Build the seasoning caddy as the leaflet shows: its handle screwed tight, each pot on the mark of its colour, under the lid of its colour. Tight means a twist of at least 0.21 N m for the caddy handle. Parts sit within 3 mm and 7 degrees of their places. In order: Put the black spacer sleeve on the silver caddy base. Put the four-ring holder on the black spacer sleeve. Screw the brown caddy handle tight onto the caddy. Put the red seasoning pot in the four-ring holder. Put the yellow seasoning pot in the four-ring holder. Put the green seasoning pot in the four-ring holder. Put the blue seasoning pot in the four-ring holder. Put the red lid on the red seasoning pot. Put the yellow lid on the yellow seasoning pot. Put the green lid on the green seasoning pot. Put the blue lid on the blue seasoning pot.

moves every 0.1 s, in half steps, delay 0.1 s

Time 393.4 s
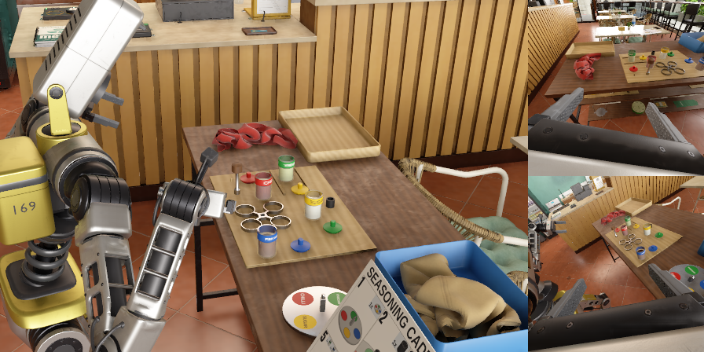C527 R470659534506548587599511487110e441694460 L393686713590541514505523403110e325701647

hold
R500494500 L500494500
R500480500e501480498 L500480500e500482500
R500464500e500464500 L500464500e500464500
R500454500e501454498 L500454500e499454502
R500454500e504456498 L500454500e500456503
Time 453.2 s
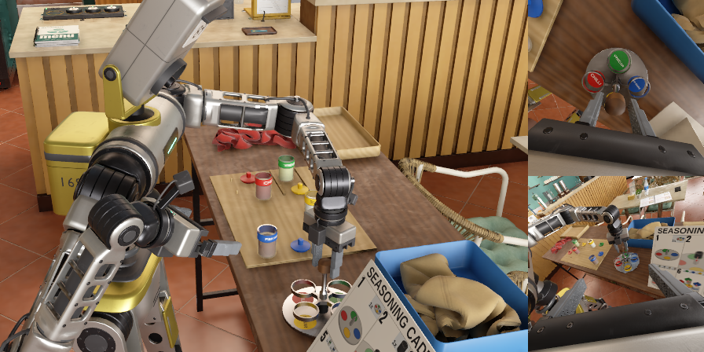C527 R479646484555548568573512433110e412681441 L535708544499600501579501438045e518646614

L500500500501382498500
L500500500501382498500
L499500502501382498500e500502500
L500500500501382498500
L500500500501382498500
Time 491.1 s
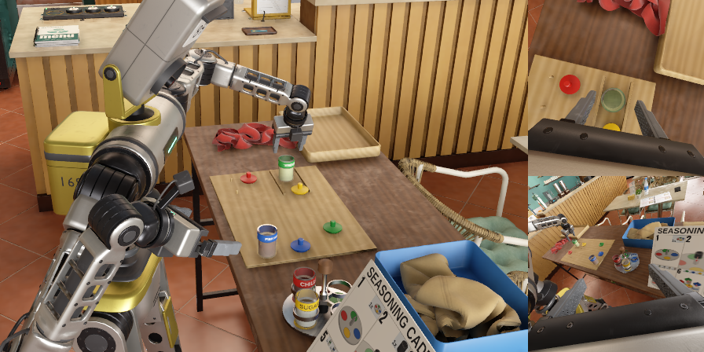C527 R479646484555548568573512433110e412681442 L520710705490590541597499526069e456639682

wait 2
L500506500
L497516500
L497530500499500502500
L499540502
L500540500
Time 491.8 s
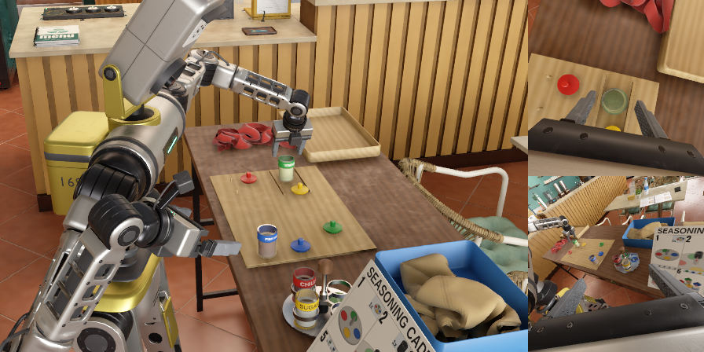C527 R479646484555548568573512433110e412681442 L519716705489591541597500525069e458639682

L497534500
L500520500
L500510500
L500504500
hold
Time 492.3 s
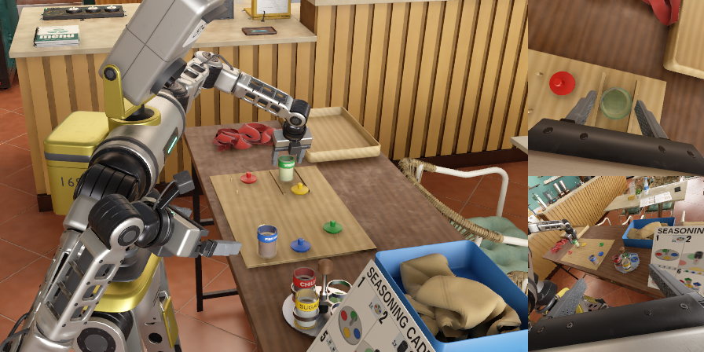C527 R479646484555548568573512433110e412681442 L519721705489591541597500526069e460640682

hold
L500500500500498500460
L500500500500498500460
L500500500500500500460
L500500500500502500490
L500500500500500500490
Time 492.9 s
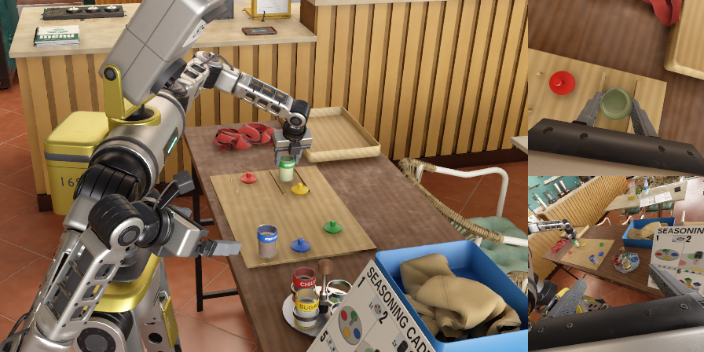C527 R479646484555548568573512433110e412681442 L519721705489591541597500526049e460640682

L500500500500500500490
hold
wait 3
L498490499
L497476495500496500500
L488460480500488500500
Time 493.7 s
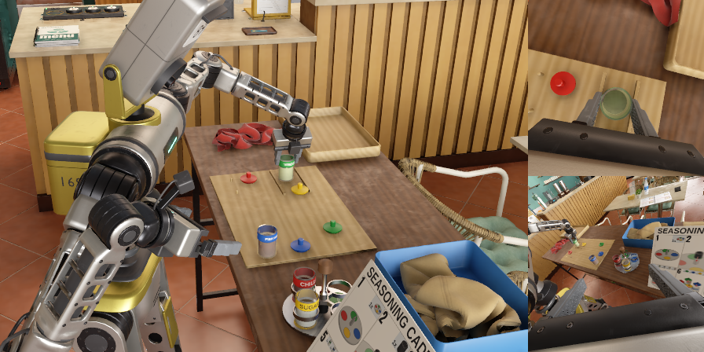C527 R479646485555548568573512433110e412681442 L519719705489591541596500527049e459640682

L476448463500480500500
L458444441500468500500
L444444420500456500500
L437446406502450501500
L435448402500446503500e479502501
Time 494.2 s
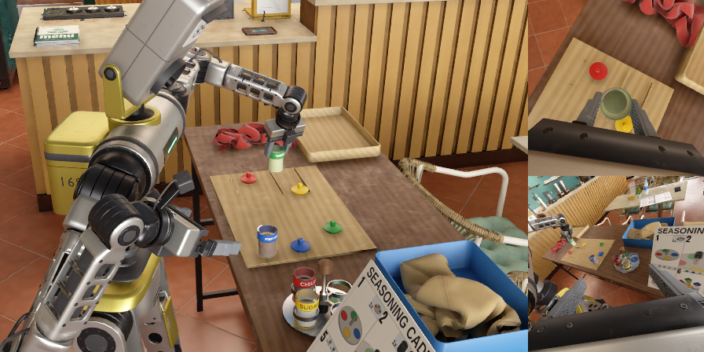C527 R479646485555548568573512433110e412681442 L507704687477591536583499556049e451638683

L439450400499446502500e486504502
L447454396499446502500e497502500
L466466389499444502500
L484480382499444502500
L502490376499446502500
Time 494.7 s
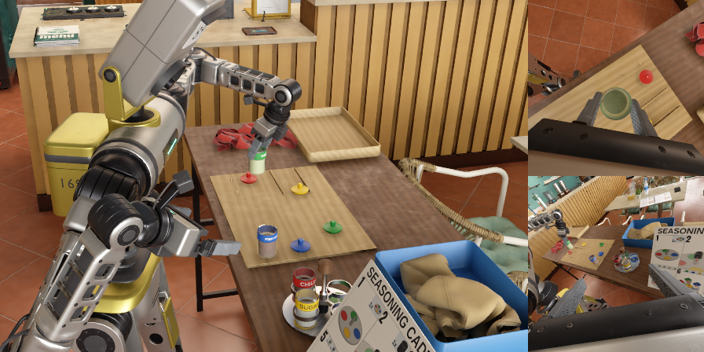C527 R479646484555548568573511433110e412681441 L496694658463591519545500589049e453638683

L514498370500446500500e581498485
Re498498506 L521500368500446500500e584492478
L521500368499446502500e584494475
L522500369500446500500e581500470
L523502368498444499500e579500465
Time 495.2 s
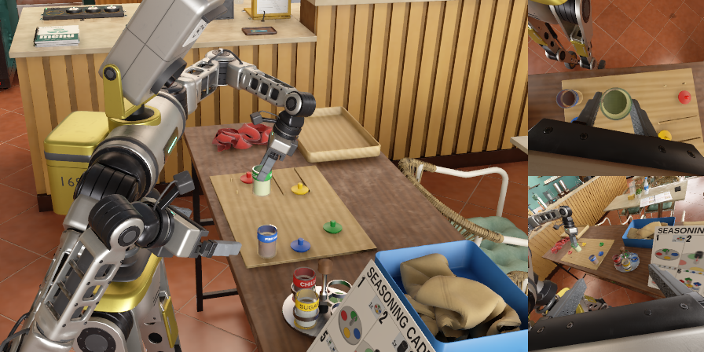C527 R479646485555548568573512433110e412681441 L500694624458591500497499600049e475638677

L523500368498444499500e572498460
L523500368498446499500e572498455
L526500368498446499500e570500451
L529502370497444500500e566502446
L540502379497444500500e560500443
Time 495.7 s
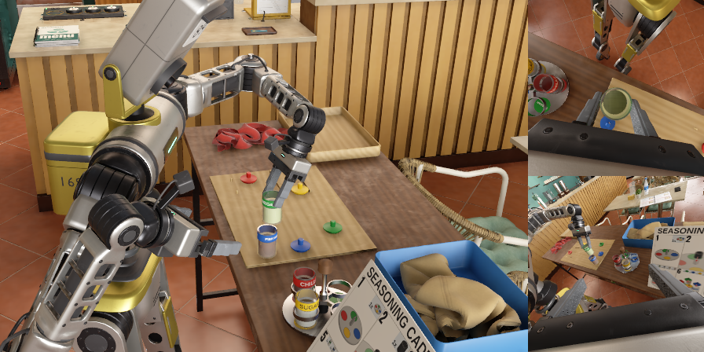C527 R479646484555548568573512433110e412681442 L507694589463591479449499586049e494637664

L557502390498444499500
L579502404498446499500
L596504415498446499500
L607506424498446499500
L607510429498448499500e540498437
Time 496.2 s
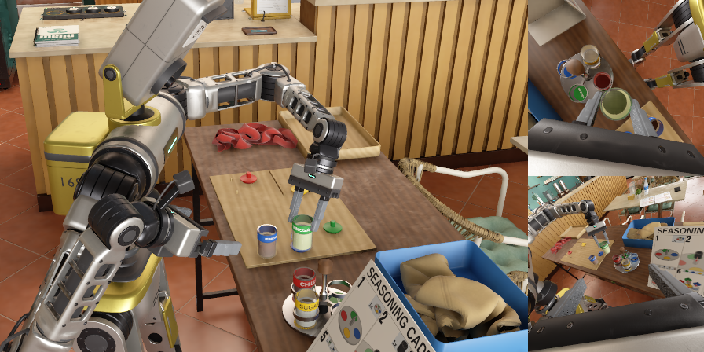C527 R479646484555548568573511433110e412681441 L529695564478591464414499551049e508638648

L592522443498456499500
L570538456500466497500
L544554474501478498500
L523560487501488498500
L507548495
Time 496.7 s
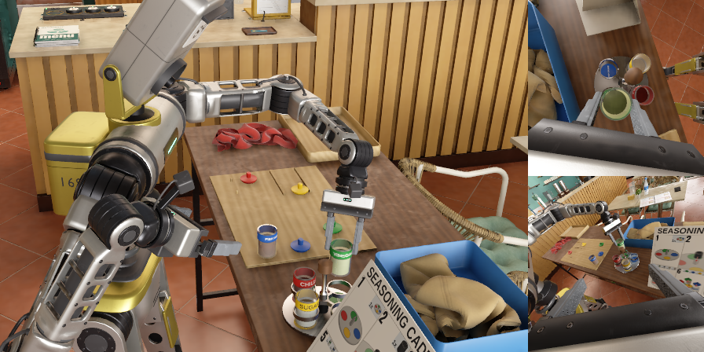C527 R479646484555548568573512433110e412681441 L545706554488591460404499526049e513642637

L501530498
L500514500498500499500
hold
hold
hold
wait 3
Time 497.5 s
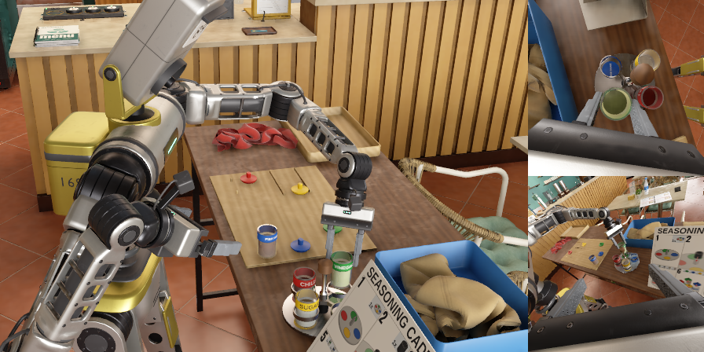C527 R479646484555548568573512433110e412681441 L545710554489591459403500526049e513645636

L501504498
L502510497499500502500
L500514497
L500516497
L498524499
L500532500
